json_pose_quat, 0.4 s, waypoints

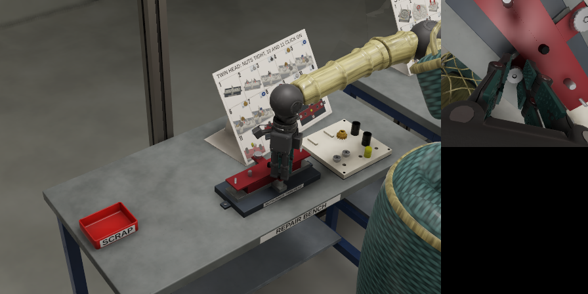R 572 -88 93, 0 0 -100, 42 -91 0, 20. Base. Camera -318 967 1211, 59 -54 -60, -68 -73 0
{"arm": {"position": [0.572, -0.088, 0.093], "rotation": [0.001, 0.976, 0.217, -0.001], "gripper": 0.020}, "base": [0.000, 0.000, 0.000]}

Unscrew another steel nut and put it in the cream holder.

{"arm": {"position": [0.572, -0.090, 0.098], "rotation": [0.004, 0.897, 0.441, -0.001], "gripper": 0.000}}
